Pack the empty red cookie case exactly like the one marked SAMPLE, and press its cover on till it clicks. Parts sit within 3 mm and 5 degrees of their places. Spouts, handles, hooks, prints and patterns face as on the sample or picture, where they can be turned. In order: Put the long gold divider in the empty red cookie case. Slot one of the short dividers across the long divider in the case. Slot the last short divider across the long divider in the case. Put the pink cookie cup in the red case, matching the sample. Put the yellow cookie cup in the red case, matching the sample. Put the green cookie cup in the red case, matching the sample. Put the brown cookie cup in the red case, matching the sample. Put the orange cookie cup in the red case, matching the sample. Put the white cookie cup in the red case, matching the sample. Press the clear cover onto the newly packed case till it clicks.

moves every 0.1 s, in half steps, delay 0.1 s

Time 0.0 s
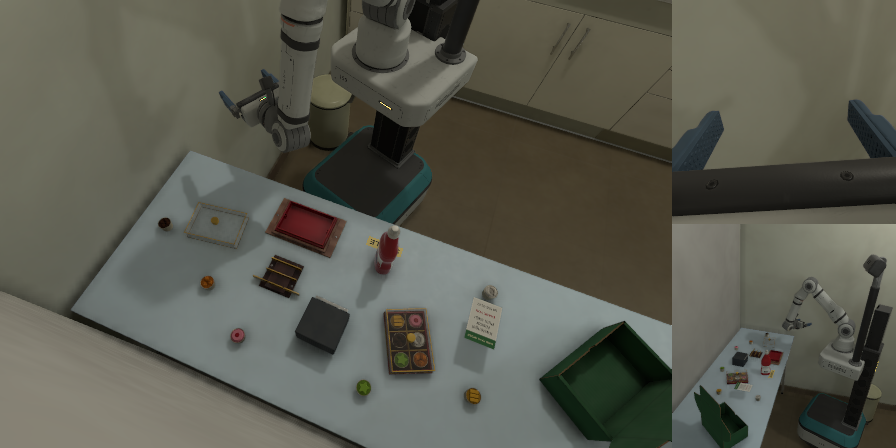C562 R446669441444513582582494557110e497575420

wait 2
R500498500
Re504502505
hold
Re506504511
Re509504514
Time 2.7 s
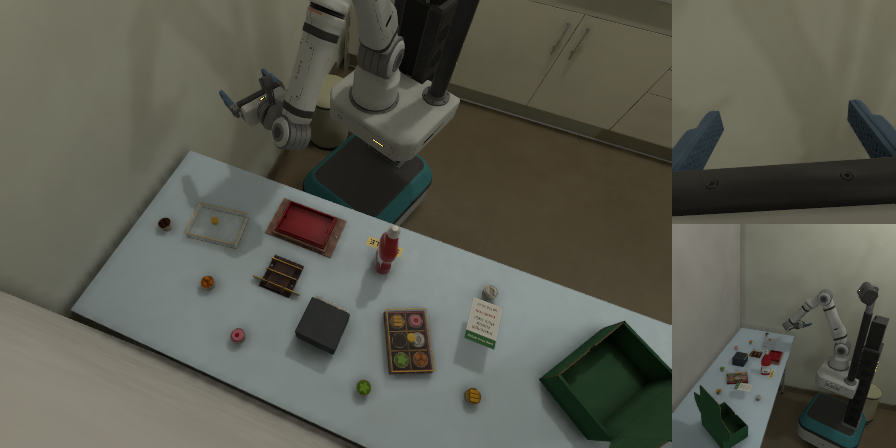C562 R446669441444513582582494557110e514594447

Re515528524
Re515530522
Re514526520
Re510522516
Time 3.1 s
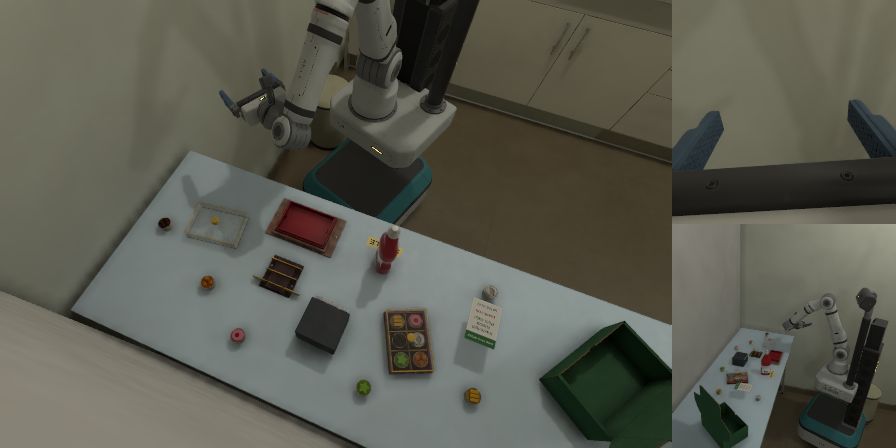C562 R446669441444513582582494557110e517600451

Re509518512
R501502502e506516511
Re505512507
hold
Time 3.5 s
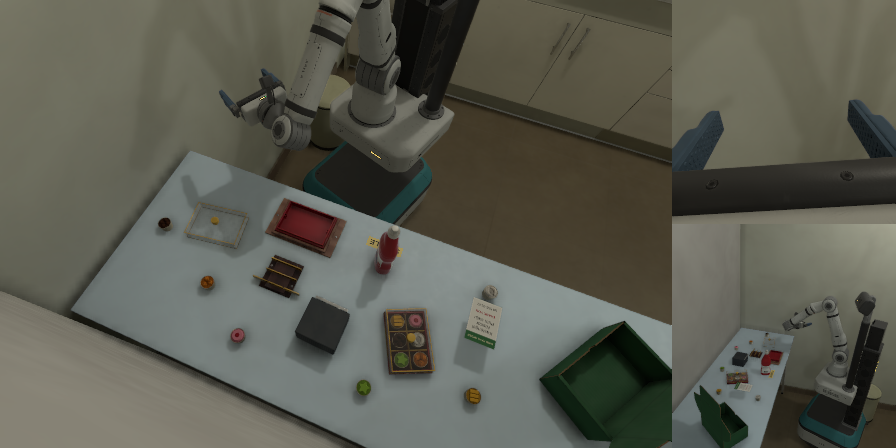C562 R446669441444513582582493558110e518603454

Re501506504
hold
hold
hold
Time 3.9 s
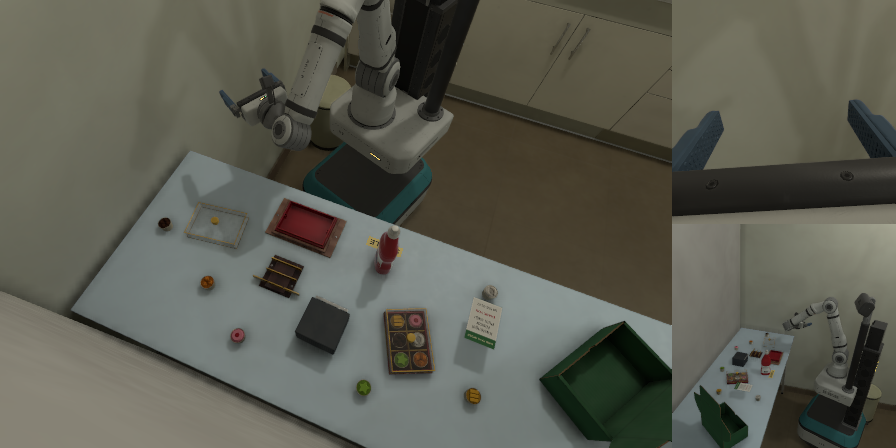C562 R446669441444513582582494557110e519604454

hold
E497499
E480491
E451478
E416463
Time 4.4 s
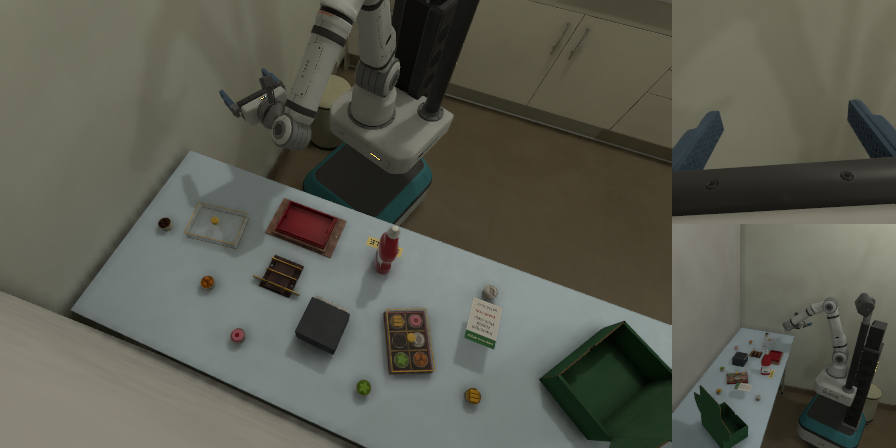C562 R446669441444513582582494557110e519604454

E387450
E371443
E371443
E388450
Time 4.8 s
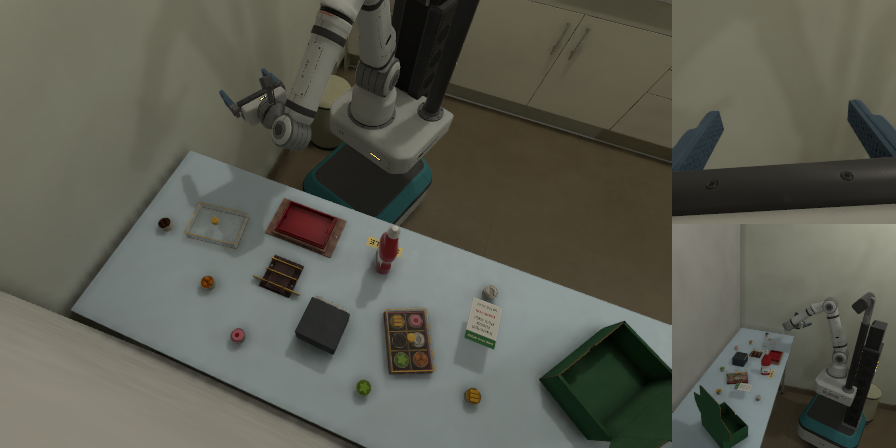C562 R446669441444513582582494557110e519604454

E419464
hold
hold
hold
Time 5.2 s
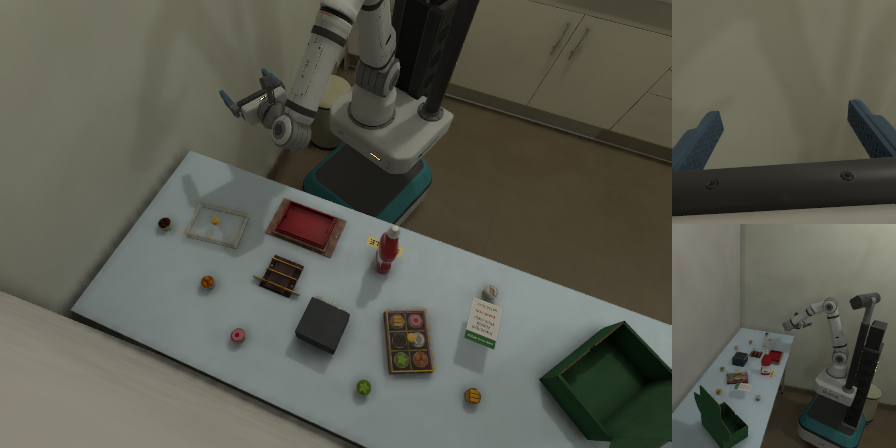C562 R446669441444513582582494557110e519604454

hold
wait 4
R499500502 B500500503
R498500506500502500500 B500500506
R498500506 B500500510
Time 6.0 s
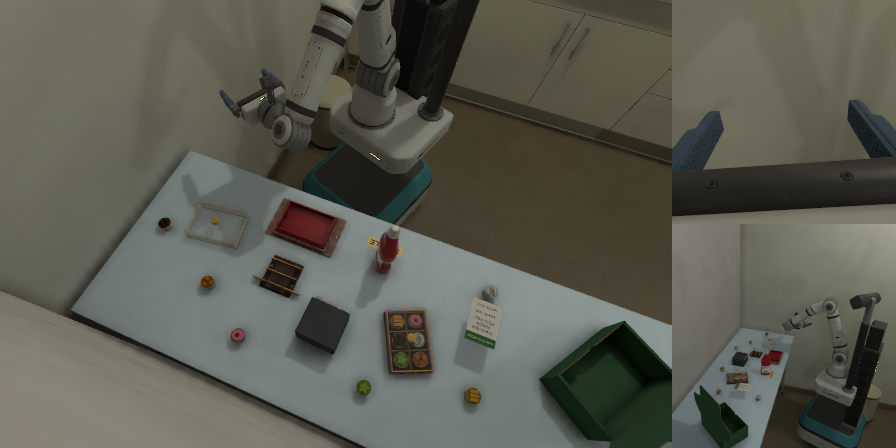C562 R446669441444513582582494557110e518604454

R496500505 B500500516
R498500506500502500500 B500500520
R497500507 B500501522
R494500510500504500500 B501501524
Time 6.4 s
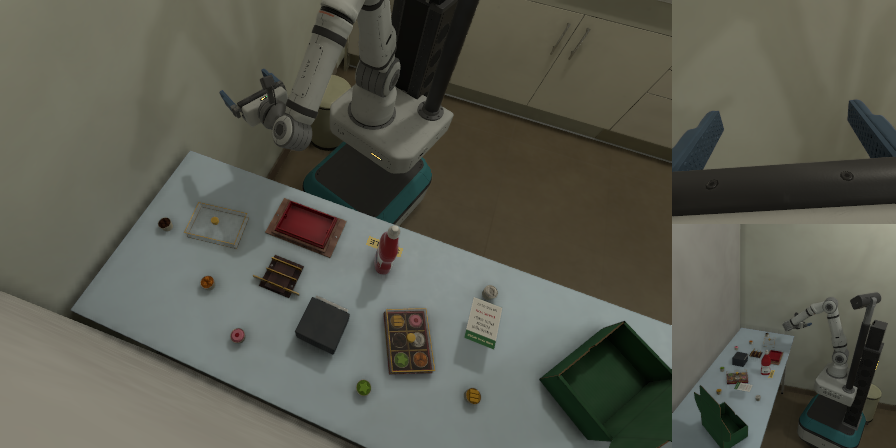C562 R447670440443513581581493558110e519604454

R491500516500504500500 B501501525
R491500516500504500500 B500501526
R492500518500506500500 B500502526
R492500518500506500500 B500502525
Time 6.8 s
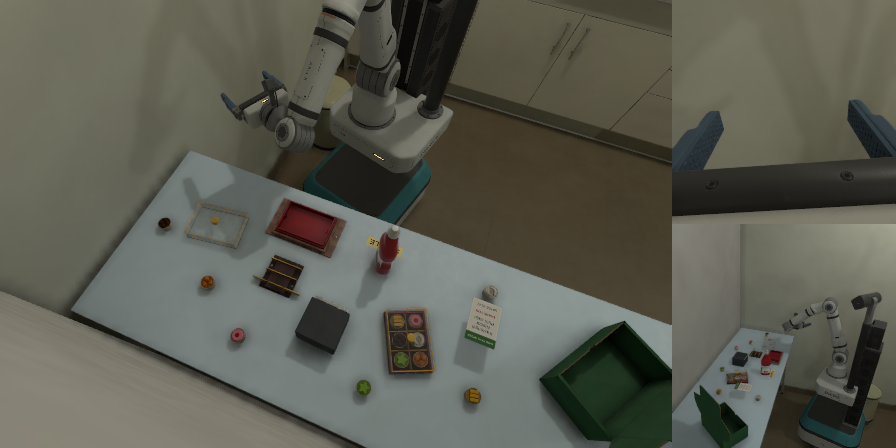C562 R447669439442513580580494559110e520604453

R490502515500506500500 B500502522
R490498520 B500502519
R490500515500504500500 B500503515
R493500514500504500500
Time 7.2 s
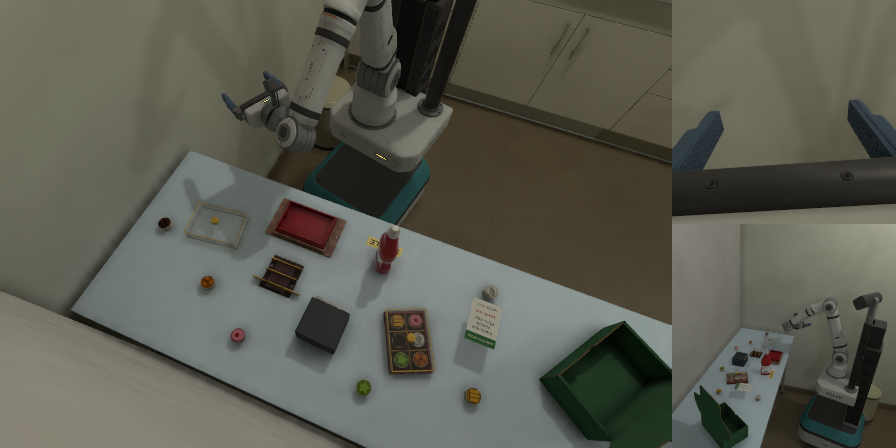C562 R447669438441513580580494560110e520604453

R494500512500504500500
R493500512500504500500
R496498512
R497500505500502500500
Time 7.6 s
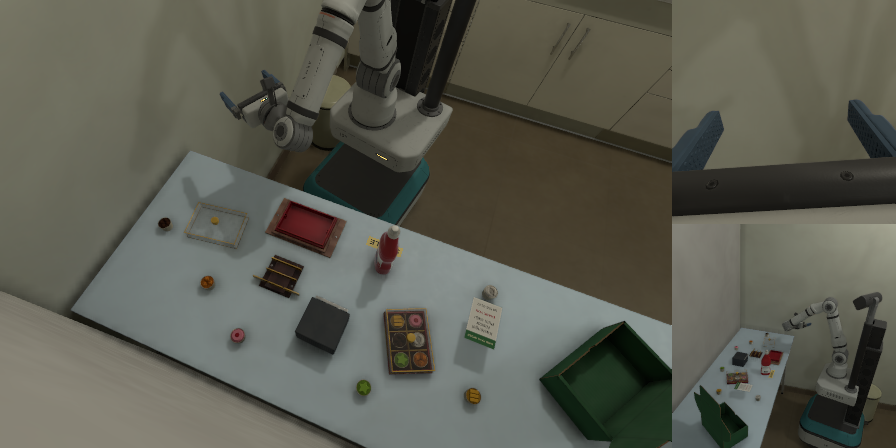C562 R446669440443513581581494558110e519604454

hold
R499500502
hold
hold
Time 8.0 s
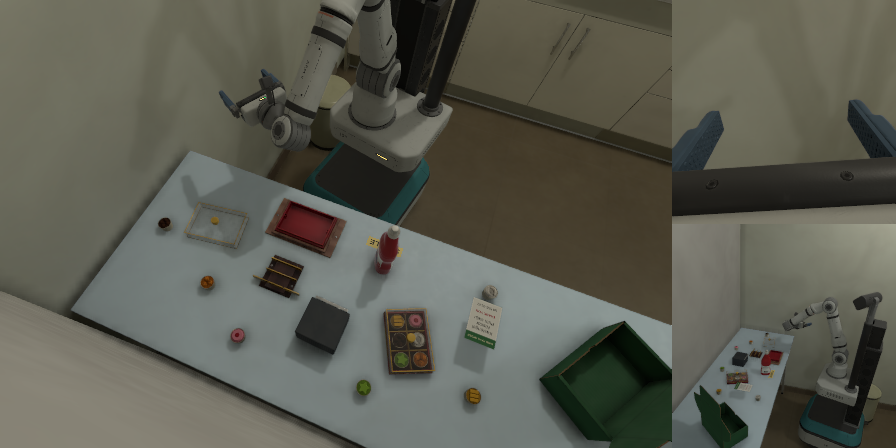C562 R446669441444513582582494557110e519604454

hold
B500500500
hold
hold
hold
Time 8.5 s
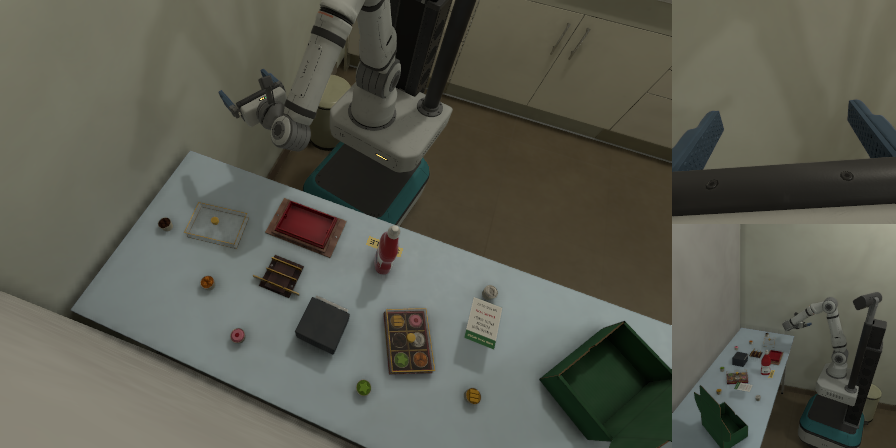C562 R446669441444513582582494557110e519604454

hold
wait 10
E508500
E532500
E564500
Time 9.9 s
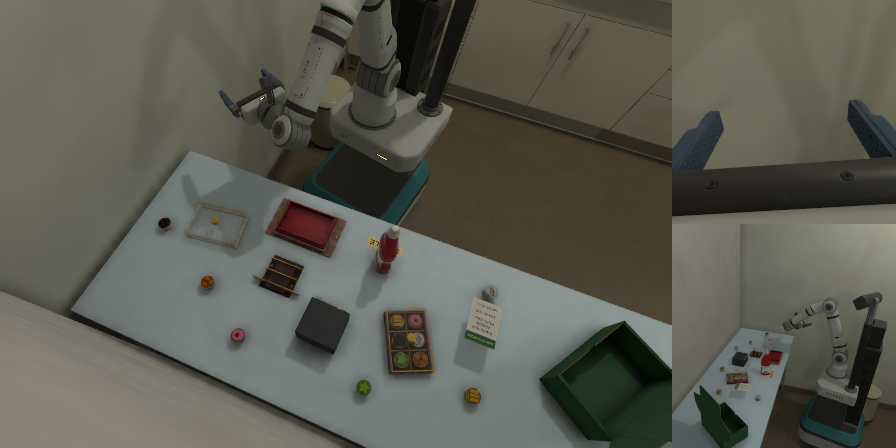C562 R446669441444513582582494557110e519604454

E589500
E594500
E575500
hold
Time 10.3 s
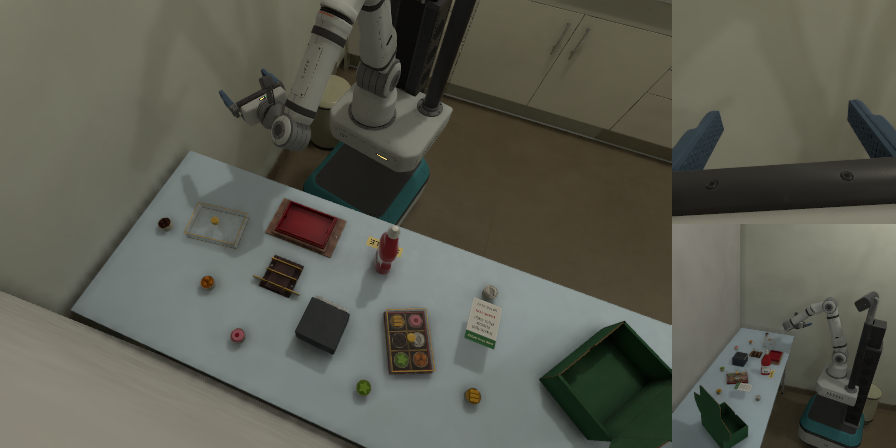C562 R446669441444513582582494557110e519604454

hold
hold
hold
hold
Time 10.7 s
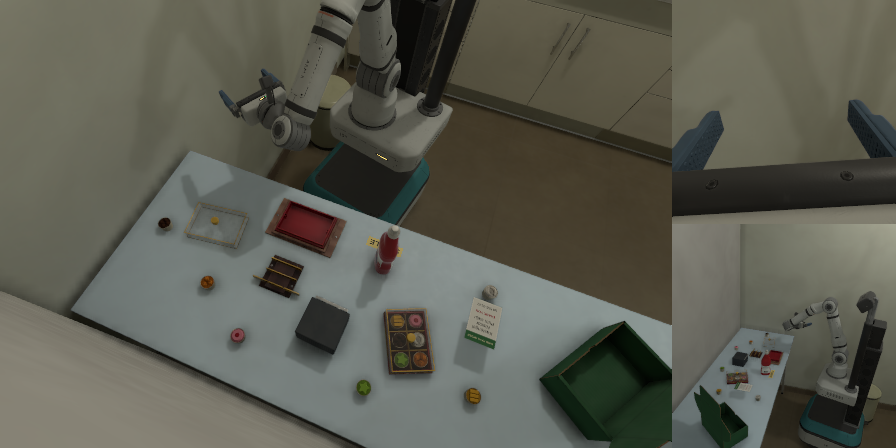C562 R446669441444513582582494557110e519604454

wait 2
R501500502
R502500503 B502500500
R505500507 B504500500
R506500508 B505500500
R509500513 B507500500
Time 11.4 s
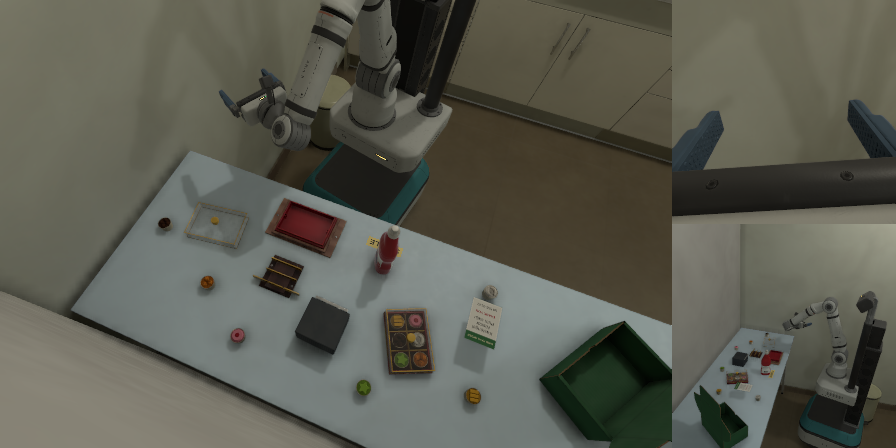C562 R446670441444513582582494557110e519603454

R510500515 B509500500
R512500516 B511500500
R514498520 B512500500
R515500521 B514500500
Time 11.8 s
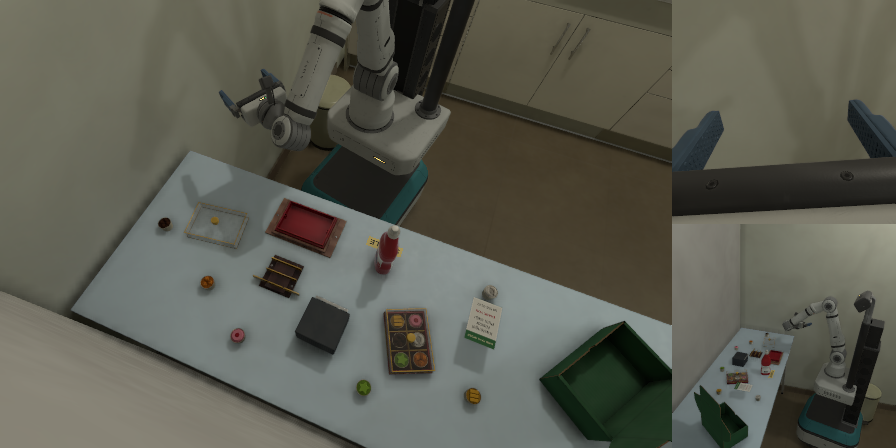C562 R446669441444513582582494557110e518602453

R516500523 B515500500
R517500524 B516500500
R518500526 B516500499
R518500526 B516500499
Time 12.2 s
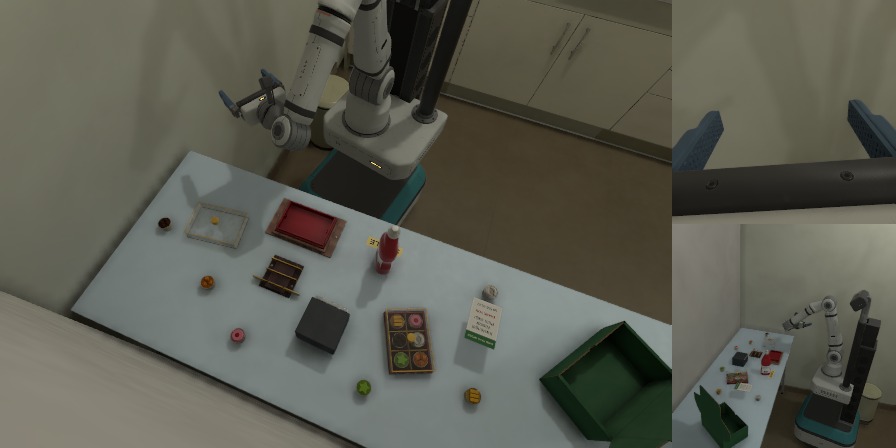C562 R446669441444513581582494558110e517601452

R518500526 B516500499
R517500527 B517500499
R516500526 B516500499
R516500526 B515500499
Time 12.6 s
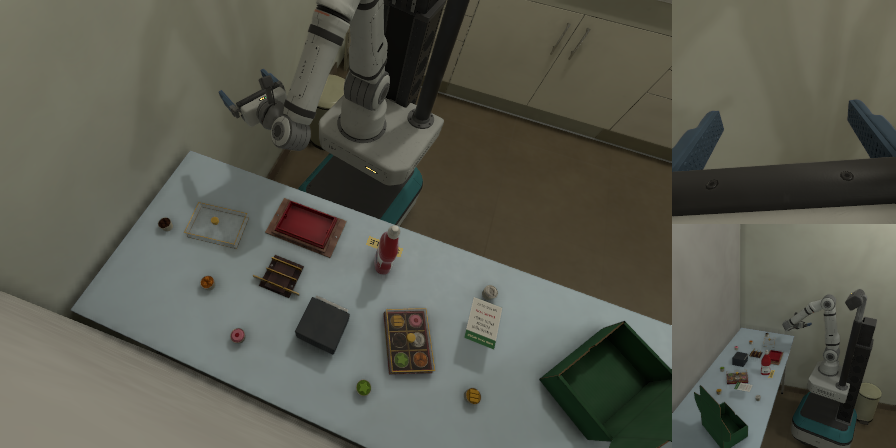C562 R445670440443513581582494558110e516599451

R517498524 B515500499
R515500521 B514500499
R513500518 B512500499
R512498516 B510500499
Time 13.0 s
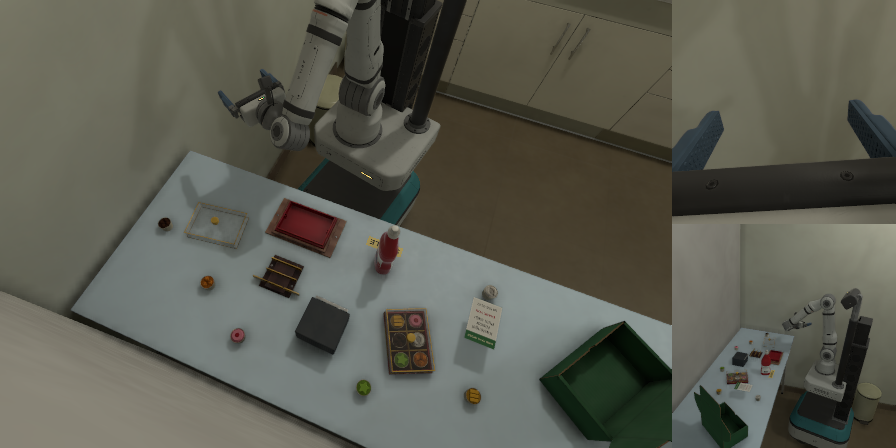C562 R445670440444513581582494558110e515598450

R509498513 B509500499
R508500511 B507500499
R506500508 B505500499
R503500505 B503500499
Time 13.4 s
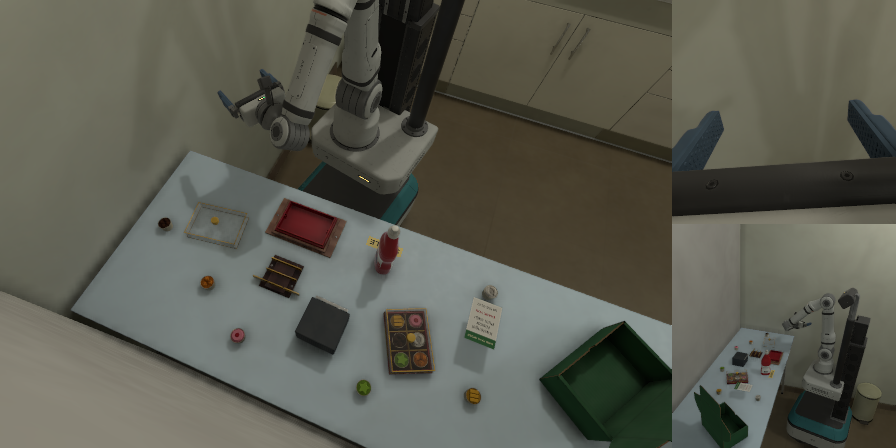C562 R445670440444513582582494557110e515598450

R502500503
R504500502
R504498502 B500500497
R503500500 B500500496
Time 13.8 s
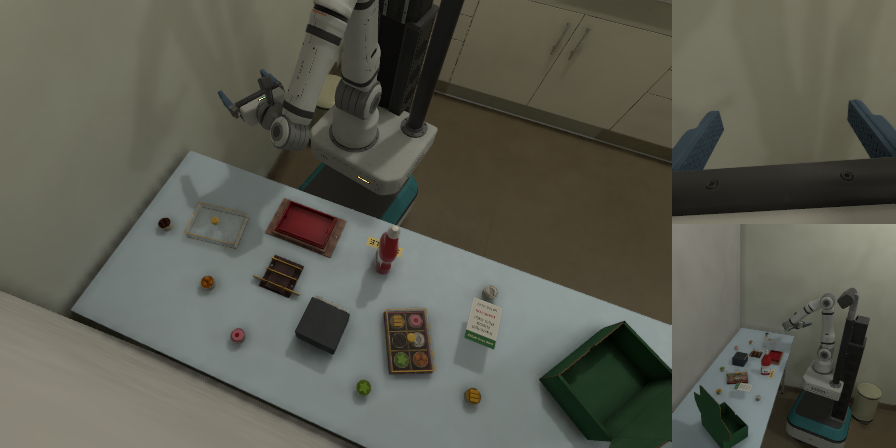C562 R446670440444513582582494557110e515598450

B500500494
R502500499 B500500492
R502498499500498500500 B500500491
R502498499 B500499489
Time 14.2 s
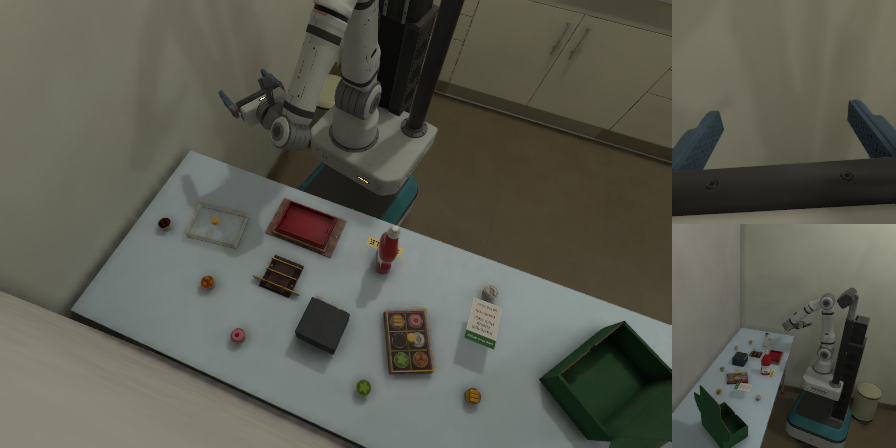C562 R446670441444513582582494557110e515598450

R500500497 B500499488
R501500494500498500500 B500499487
R502500493 B500499486
R504500492500496500500 B500499484
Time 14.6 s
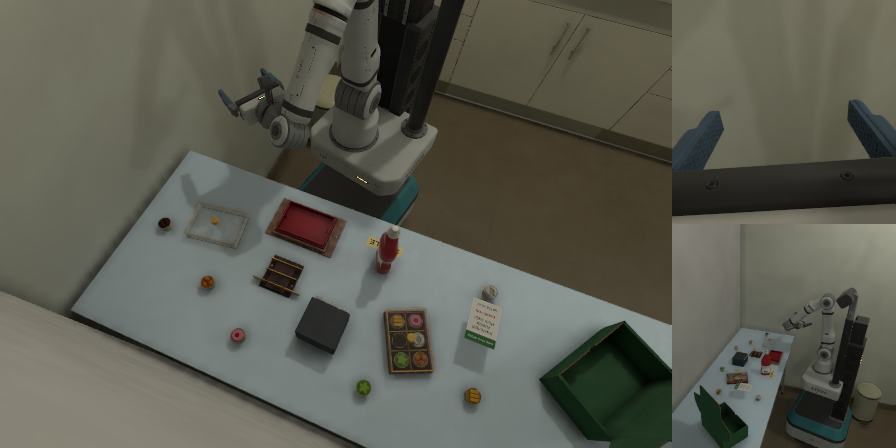C562 R446669441444513582582494557110e515598450

R503502490 B500499482
R504500492500496500500 B500499481
R504500489 B500499479
R504500486500496500500 B500499478
